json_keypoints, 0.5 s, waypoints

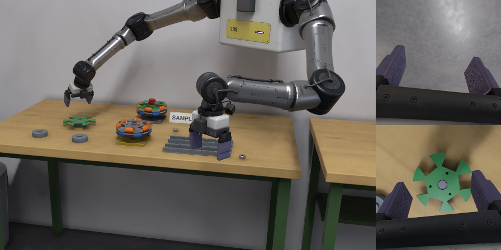R 422 -695 117, -4 -50 -87, -100 9 0, 94. L 563 289 210, 0 0 -100, 0 100 0, 94. Base. Camera 1379 1083 645, -65 -70 -31, -74 67 2
{"right": {"points": [426.7, -636.1, 220.9, 478.3, -700.5, 116.8, 364.8, -690.4, 116.8]}, "left": {"points": [563.0, 289.3, 330.3, 563.0, 346.3, 210.3, 563.0, 232.3, 210.3]}, "base": [0.0, 0.0, 0.000]}

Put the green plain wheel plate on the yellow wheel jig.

{"right": {"points": [425.8, -635.9, 144.0, 477.3, -700.5, 40.0, 363.8, -690.1, 39.8]}, "left": {"points": [563.0, 289.1, 330.4, 563.0, 346.1, 210.3, 563.0, 232.1, 210.4]}, "base": [0.0, 0.1, 0.000]}
